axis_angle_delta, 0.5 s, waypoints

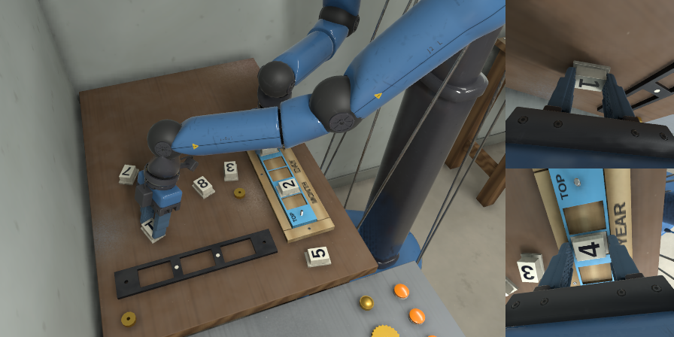R 310 -89 41, -1 -14 -99, -100 8 0, 50. L 637 21 26, 33 10 -94, -29 96 0, 39. Base. Camera 640 577 782, -26 -61 -75, -92 40 0

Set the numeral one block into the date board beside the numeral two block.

right position: 0.9 0.1 2.5; rotation: 0.70 -0.67 -0.26 2.8; gripper: 5.3
left position: -1.4 0.3 1.6; rotation: -0.31 0.14 -0.94 5.7; gripper: 3.0
base: 0.0 0.0 0.0
